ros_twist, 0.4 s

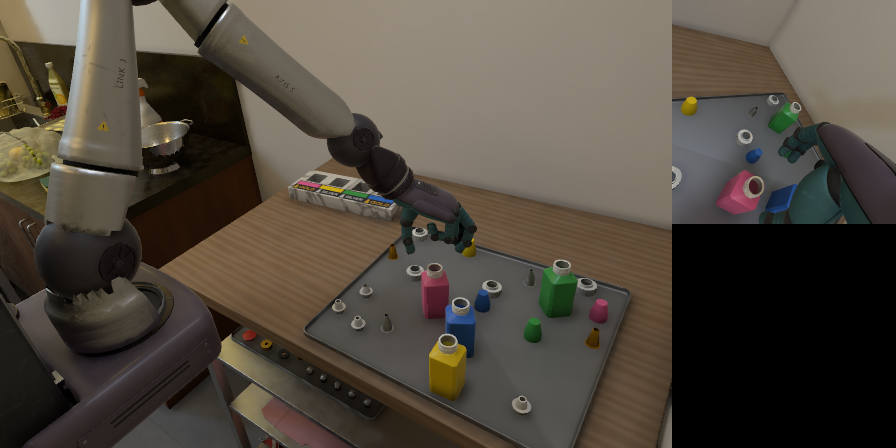R 482 -240 161, 1 -2 -100, 60 -80 2, 64, tips 15 7 124, 24 87 125, 7 86 125, -9 40 66, -22 39 59. Base. Camera -98 -552 627, 63 57 -53, 62 -78 -11

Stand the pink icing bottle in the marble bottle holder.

twist: {linear: {x: 0.009, y: 0.005, z: -0.040}, angular: {x: 0.00, y: 0.00, z: 0.00}}
gripper: {position: 0.064}
thumb: {thumb_x: 0.000, thumb_y: 0.000, thumb_z: 0.000}
index: {index_x: 0.000, index_y: 0.000, index_z: 0.000}
middle: {middle_x: 0.000, middle_y: 0.000, middle_z: 0.000}
ring: {ring_x: 0.000, ring_y: 0.000, ring_z: 0.000}
little: {little_x: 0.000, little_y: 0.000, little_z: 0.000}
cmd_vel: {linear: {x: 0.000, y: 0.000}, angular: {z: 0.000}}
